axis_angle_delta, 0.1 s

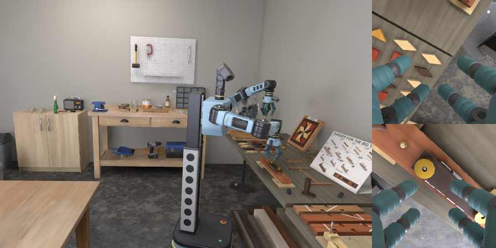R 432 -53 109, 0 0 -100, 86 -52 0, 34, tips 19 -25 131, 19 25 131, -19 25 131, -19 -25 131. L 393 251 347, 0 -1 -100, -69 -73 0, 48, tips 19 32 131, 19 -32 131, -19 -13 131, -19 12 131. Base. Camera 236 -1767 660, -22 95 -21, 97 23 4

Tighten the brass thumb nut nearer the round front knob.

right position: 1.4 -2.8 0.1; rotation: 0.00 0.00 1.00 19.0; gripper: 3.4; thumb: 0.0 0.0 0.0; index: 0.0 0.0 0.0; middle: 0.0 0.0 0.0; ring: 0.0 0.0 0.0
left position: 0.0 0.0 0.0; gripper: 4.8; thumb: 0.0 0.0 0.0; index: 0.0 0.0 0.0; middle: 0.0 0.0 0.0; ring: 0.0 0.1 -0.1
base: 0.0 0.0 0.0
